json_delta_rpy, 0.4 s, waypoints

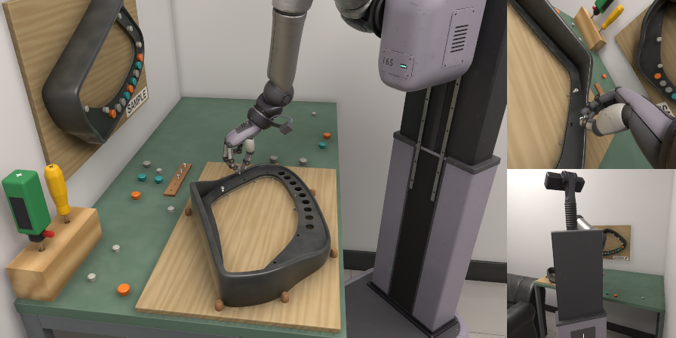R 422 -173 62, 1 0 -100, 94 -34 0, 3, tips 13 31 104, 20 47 105, 6 47 104, -8 34 53. Base. Camera 880 645 583, -45 -75 -49, -85 53 -1

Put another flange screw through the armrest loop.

{"arm": {"position": {"x": -10.0, "y": 6.4, "z": -12.5}, "rotation": {"roll": 0.0, "pitch": 0.1, "yaw": -1.5}, "grip": 0.01, "thumb": {"thumb_x": 0.1, "thumb_y": 1.9, "thumb_z": -0.5}, "index": {"index_x": -0.3, "index_y": -1.1, "index_z": -0.4}, "middle": {"middle_x": 0.0, "middle_y": -0.5, "middle_z": 0.6}, "ring": {"ring_x": 0.0, "ring_y": 0.0, "ring_z": 0.4}}, "base": {"forward": 0.0, "left": 0.3, "turn_left": 0.0}}
